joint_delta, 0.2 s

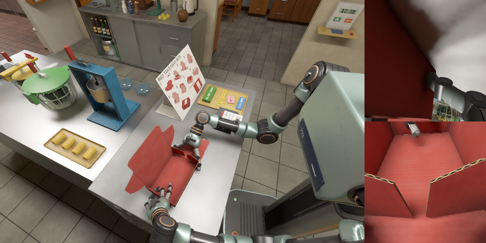R joints 10 -2 91 48 -82 20, 536 -44 22, 26 77 -59, 95 -32 0, 126, tips 0 -86 139, 12 81 142, -12 82 142. L joints 21 6 82 45 -77 -130, 623 139 32, 41 -61 -68, 68 70 -22, 34, tips 0 8 144, 12 -77 146, -12 -10 145. Torso joints 737. Base. Camera 451 344 796, 14 -63 -76, -98 -20 -1

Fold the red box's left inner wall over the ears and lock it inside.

R498497503492510510500t500501501i500501500m500499501 L498501498505504494485t500496498i500501500m500505498 B500500500
